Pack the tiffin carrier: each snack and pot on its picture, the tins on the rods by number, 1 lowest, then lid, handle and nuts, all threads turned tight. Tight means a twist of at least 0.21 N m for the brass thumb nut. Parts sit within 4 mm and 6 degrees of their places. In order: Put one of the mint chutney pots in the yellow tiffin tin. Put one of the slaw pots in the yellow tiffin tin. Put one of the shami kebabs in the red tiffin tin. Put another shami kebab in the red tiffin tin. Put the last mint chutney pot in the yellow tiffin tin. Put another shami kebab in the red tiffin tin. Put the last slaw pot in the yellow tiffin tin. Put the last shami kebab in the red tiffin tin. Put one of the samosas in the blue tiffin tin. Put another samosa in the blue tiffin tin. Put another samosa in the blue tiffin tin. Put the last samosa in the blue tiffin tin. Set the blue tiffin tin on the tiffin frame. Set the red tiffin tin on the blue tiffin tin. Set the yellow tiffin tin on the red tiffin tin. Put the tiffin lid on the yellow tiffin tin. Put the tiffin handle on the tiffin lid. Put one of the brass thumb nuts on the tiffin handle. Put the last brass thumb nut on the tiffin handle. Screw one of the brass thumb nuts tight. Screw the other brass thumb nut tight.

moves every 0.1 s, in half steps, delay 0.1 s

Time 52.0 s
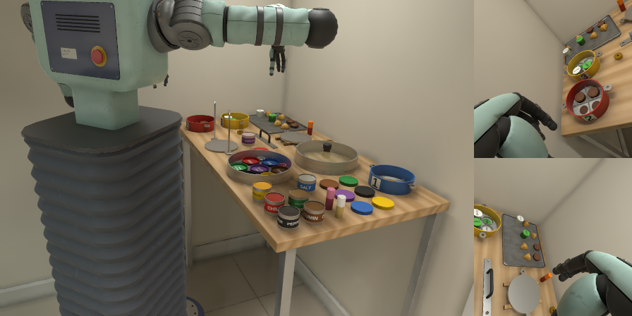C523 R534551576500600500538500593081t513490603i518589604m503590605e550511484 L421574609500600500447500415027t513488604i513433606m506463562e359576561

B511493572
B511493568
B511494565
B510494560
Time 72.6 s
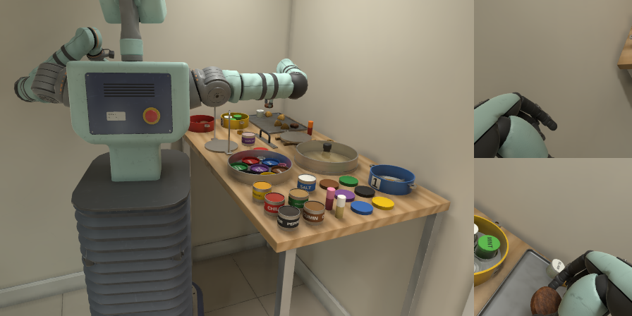C523 R535602655484599495471500596021t513516604i512562605m506537556e551561562 L373574607500600500497500400027t513488604i513433606m506463562e313574571

R395494465499464502500
R393494464499464502500
R393496464499464502500
R395498465499462502500
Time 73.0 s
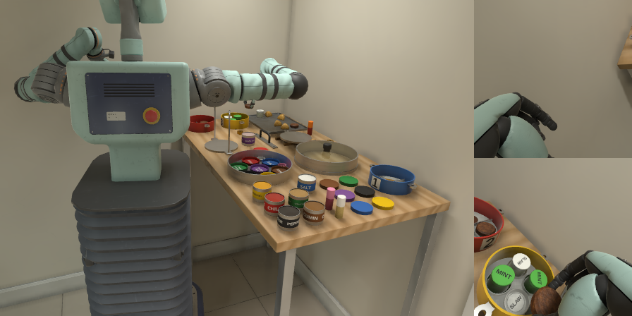C523 R515602648486599491449500586021t513516604i512562605m506537556e551562562 L373574607500600500497500400027t513488604i513433606m506463562e313574571

R395498465501462503500
R395500465501464503500
R395500465500464500500
R395506465500464500500
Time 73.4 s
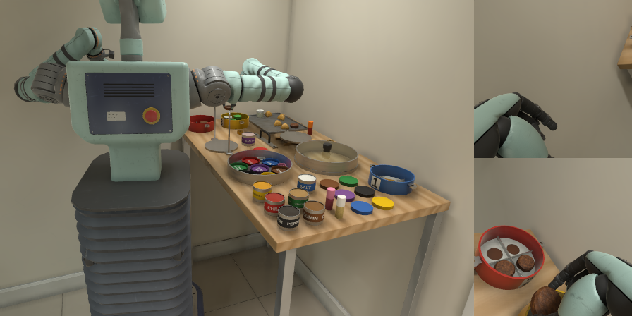C523 R489602639489599487425500566021t513516604i512562605m506537556e548566568 L373574607500600500497500400027t513488604i513433606m506463562e313574571

R396514466499464502500
R404522468501466503500
R415528470502470501500
R438524478500480500500
